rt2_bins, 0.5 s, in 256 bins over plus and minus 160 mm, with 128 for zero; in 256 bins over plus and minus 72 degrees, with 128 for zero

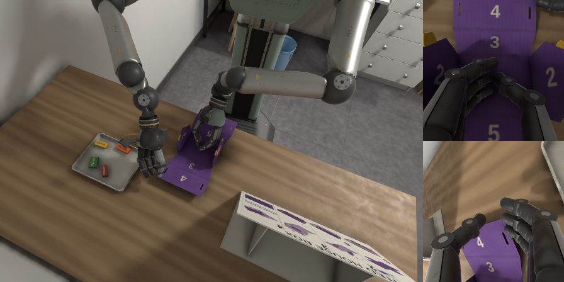R 695 -196 861, 64 28 -71, -30 -77 -57, 21, tips 0 -20 145, 23 18 147, 0 18 146, -23 23 148. L 538 -89 833, 70 -12 -70, -18 -98 -1, 0, tips 0 8 145, 23 -2 146, 0 -7 148, -23 -6 145. Camera 942 29 1577, -50 -10 -86, -28 96 5

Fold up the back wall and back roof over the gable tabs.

0 103 132 160 123 101 128 212 128 128 128 128 128 128 128 128 128 128 124 127 128 128 128 128 128 128 254 128 128 128 128 128 128 128 128 128 128 128 128
